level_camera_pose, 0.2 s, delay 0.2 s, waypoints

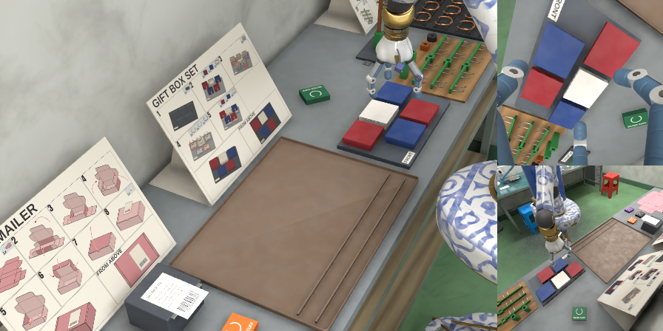R 300 1008 1524, -1 100 3, -85 -2 52, 100, tips 0 -71 147, 44 26 147, -45 26 146. Base. Camera 1172, -4 63 77, 100 6 0
R575752631499600503415498552100t500500500i500500500m500500500 B500500500

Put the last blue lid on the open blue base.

done
